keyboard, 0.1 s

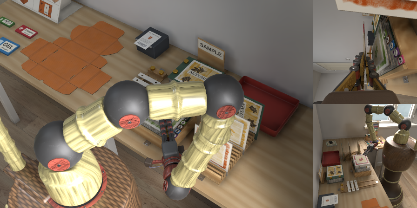R -54 1147 919, -11 7 99, 9 99 -6, 1. Base. Camera 2075, -6 75 66, 100 8 0

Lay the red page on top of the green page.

> f2 s1 x1
